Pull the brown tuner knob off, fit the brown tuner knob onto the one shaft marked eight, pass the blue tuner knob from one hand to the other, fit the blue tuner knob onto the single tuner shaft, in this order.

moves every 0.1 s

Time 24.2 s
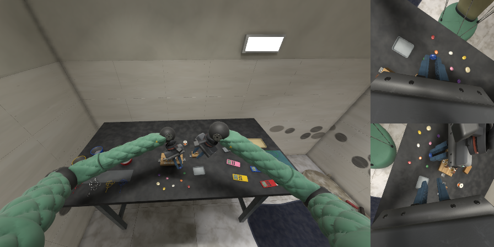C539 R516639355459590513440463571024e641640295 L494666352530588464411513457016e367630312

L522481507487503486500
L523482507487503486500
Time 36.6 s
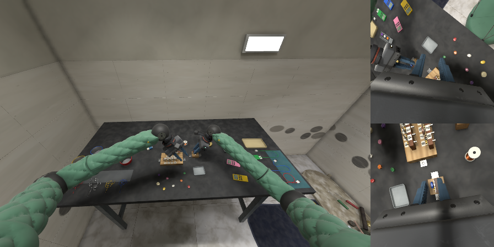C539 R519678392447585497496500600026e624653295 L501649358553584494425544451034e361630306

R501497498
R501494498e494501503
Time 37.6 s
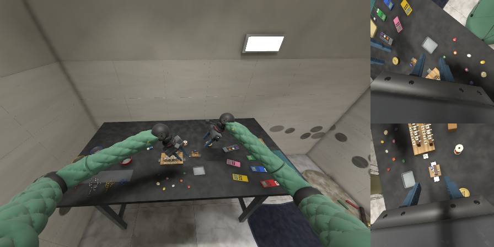C539 R537655393448585498496500600060e635645296 L500649357553584494425544451034e361630306

R522490500
R511495500
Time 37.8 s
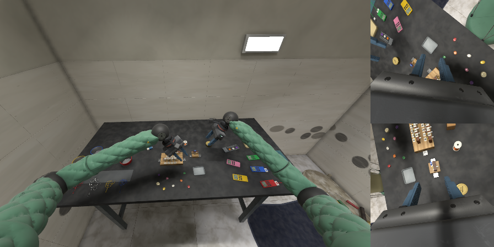C539 R540654393447585498496500600060e638643295 L500649358553584494425544451034e361630307

hold
R499499499
hold
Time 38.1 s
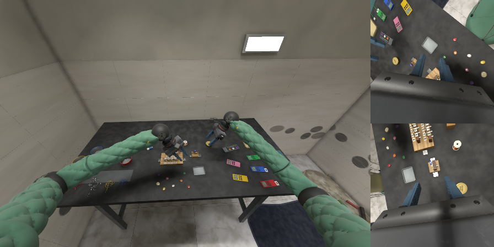C539 R541653393448585498496500600060e638642295 L501650358553584494425544451034e361630306

hold
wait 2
R499500499
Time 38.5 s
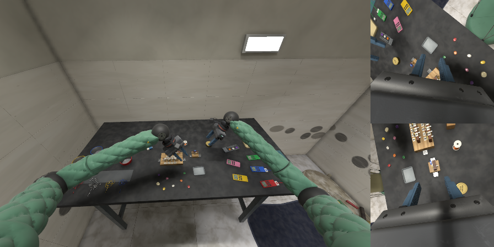C539 R541653393448585498496500600060e638642295 L500649358553584494425544451034e361630306

hold
hold
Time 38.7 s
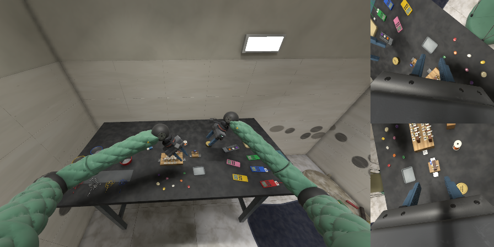C539 R541654393448585498496500600060e638643295 L500649358553584494425544451034e361630306

hold
hold
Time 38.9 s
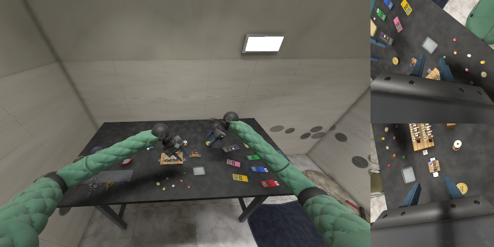C539 R541654393448585498496500600060e638643295 L500649358553584494425544451034e361630306

hold
hold
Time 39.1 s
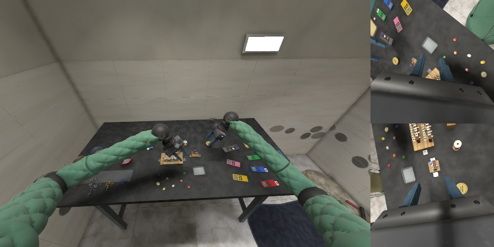C539 R541654393448585498496500600060e638643295 L500649358553584494425544451034e361630306

hold
hold
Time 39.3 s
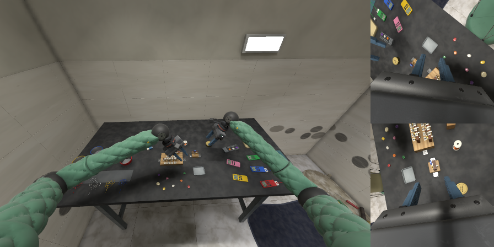C539 R541654393448585498496500600060e638643295 L500649358553584494425544451034e361630306

done
